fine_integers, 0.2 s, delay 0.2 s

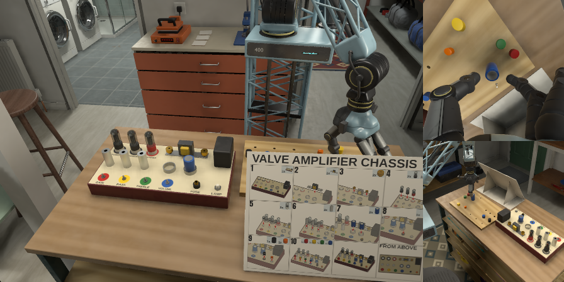R 597 304 104, 3 5 -100, 58 81 6, 56, tips 0 -41 176, 30 124 157, 0 38 178, -30 125 157. Base. Camera 1363 160 708, -74 -29 -61, -33 94 -5
59694,30364,10389,9519,29775,872,5618,0,-4103,17620,3034,12416,15737,0,3845,17835,-3034,12492,15661,0,0,0

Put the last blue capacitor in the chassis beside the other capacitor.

59888,30132,10362,9519,29772,869,5602,0,-4096,17629,3034,12424,15729,0,3833,17842,-3034,12501,15652,-8,0,3
